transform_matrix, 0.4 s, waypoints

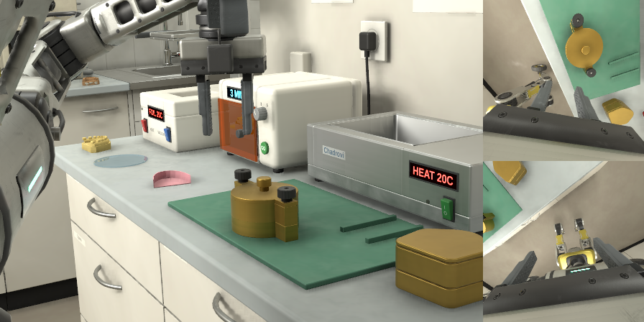R 278 29 1249, 0 0 -100, 0 -100 0, 110. L 312 395 1090, 0 0 -100, 97 -24 0, 44. Base. Camera 212 -593 1271, 11 97 -23, 99 -13 -4
right matrix: 1.000 0.000 0.000 0.278 0.000 -1.000 0.000 0.029 0.000 0.000 -1.000 1.249; gripper: 0.110
left matrix: 0.238 0.971 -0.001 0.312 0.971 -0.238 -0.002 0.395 -0.002 0.000 -1.000 1.090; gripper: 0.044
base: 0.000 0.000 0.000

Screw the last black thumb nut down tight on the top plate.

done
